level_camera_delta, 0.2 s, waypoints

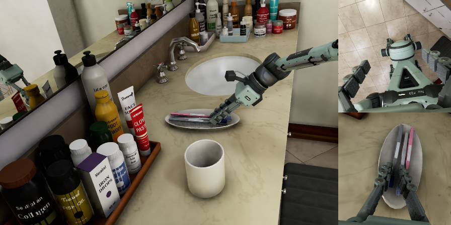R 85 524 788, -69 70 17, 21 -3 98, 17. L 397 310 -7, 0 100 0, -39 0 92, 116. Camera 559, -7 53 85, 99 13 0

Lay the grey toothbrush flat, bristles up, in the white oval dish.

R500500500500500500508 L500500500
